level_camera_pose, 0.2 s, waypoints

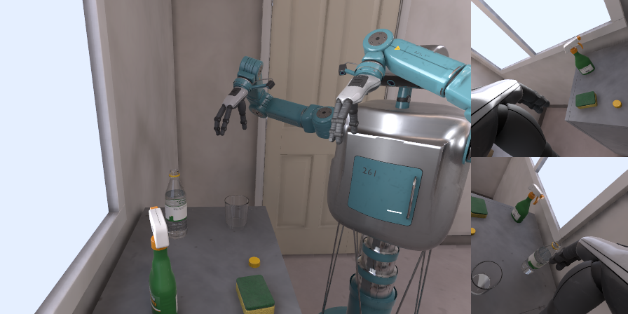R -4 207 970, 0 100 0, -66 0 -75, 96, tips 15 -12 123, 21 106 124, 4 106 125. L 265 153 690, 0 100 0, 66 0 75, 96, tips 15 12 123, 21 -106 124, 4 -106 125. Camera 511, 1 30 95, 100 -2 0
R499552492500600500434500425096t500500500i500500500m500500500 L566538423500600500566500575096t500500500i500500500m500500500

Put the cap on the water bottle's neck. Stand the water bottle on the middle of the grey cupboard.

R499552492500600499434500425096t500502501i500498501m500497500 L566539422500600500566500575096t500498501i500502501m500503500
